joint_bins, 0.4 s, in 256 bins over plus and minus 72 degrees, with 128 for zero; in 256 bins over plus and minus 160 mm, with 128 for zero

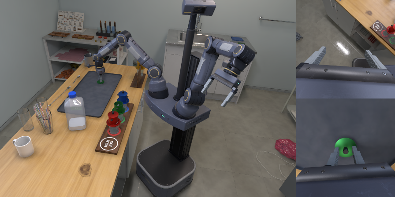R joints 46 36 -19 78 1 50 -49, 315 -639 35, 0 0 -100, -20 -98 0, 36. L joints 58 -22 3 81 19 88 -61, 274 457 470, 56 -4 -83, -8 -100 0, 110. Torso joints 577. Base. Camera 1010 888 992, -52 -63 -57, -80 60 6

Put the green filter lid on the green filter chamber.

128 128 128 128 128 128 128 26 128 128 128 128 128 128 128 255 128 128 128 128
